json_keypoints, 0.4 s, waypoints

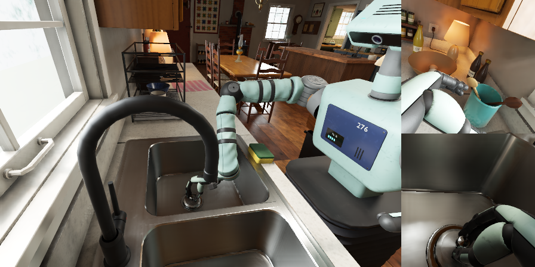R 552 -120 762, 26 21 -94, 65 -76 1, 14, tips 13 25 105, 20 54 105, 5 50 105. L 472 385 1223, 89 -2 -46, 3 -99 11, 81, tips 13 10 103, 18 -89 104, 3 -89 105. Camera 645 400 1355, -18 -85 -50, -98 19 4
{"right": {"points": [521.1, -145.4, 875.0, 541.2, -107.0, 761.8, 563.3, -133.1, 762.1], "thumb": [13.0, 25.1, 105.1], "index": [20.0, 53.6, 105.2], "middle": [5.4, 50.3, 105.1]}, "left": {"points": [365.9, 388.1, 1277.8, 474.0, 335.5, 1228.1, 470.8, 435.4, 1217.0], "thumb": [12.7, 10.3, 103.3], "index": [17.8, -89.0, 104.3], "middle": [3.4, -89.5, 105.3]}}

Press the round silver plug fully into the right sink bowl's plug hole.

{"right": {"points": [520.5, -145.3, 880.3, 537.9, -103.7, 767.1, 565.3, -135.9, 767.4], "thumb": [12.9, 20.3, 104.6], "index": [20.1, 59.0, 105.2], "middle": [5.8, 56.6, 104.5]}, "left": {"points": [365.0, 388.1, 1278.2, 473.1, 335.5, 1228.6, 469.8, 435.4, 1217.5]}}
